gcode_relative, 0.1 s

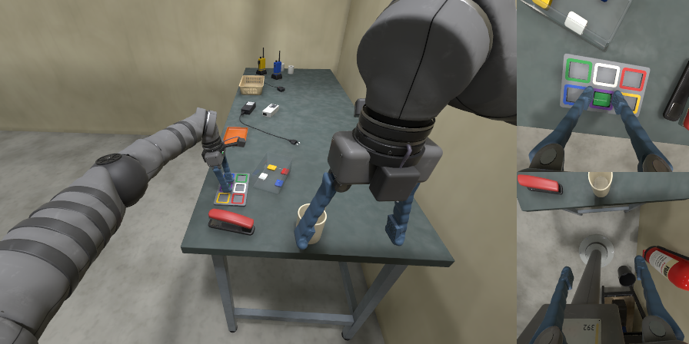R 327 -94 313, 0 0 -100, 17 -99 0, 124. L 727 203 27, 2 -21 -98, -100 -6 0, 39. Camera 105 11 598, 77 10 -63, 13 -99 0

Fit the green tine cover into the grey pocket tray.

T2 G91 G1 X0.0 Y-0.6 Z9.1 A0.0 B0.0 C0.2 S48.7
